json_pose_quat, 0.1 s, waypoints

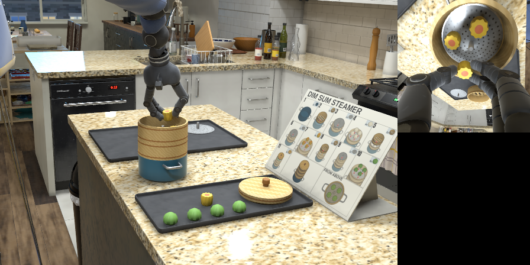R 683 -242 201, 18 31 -93, -95 31 -8, 24, tips 0 -24 177, 15 22 178, -15 22 178. Base. Camera 501 -1705 583, 18 94 -29, 98 -18 3
{"arm": {"position": [0.683, -0.242, 0.201], "rotation": [0.168, -0.583, 0.792, 0.072], "gripper": 0.024, "thumb": [0.000, -0.024, 0.177], "index": [0.015, 0.022, 0.178], "middle": [-0.015, 0.022, 0.178]}, "base": [0.000, 0.000, 0.000]}

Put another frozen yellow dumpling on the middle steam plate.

{"arm": {"position": [0.685, -0.241, 0.188], "gripper": 0.010, "thumb": [0.000, -0.021, 0.176], "index": [0.015, 0.019, 0.177], "middle": [-0.015, 0.020, 0.177]}}
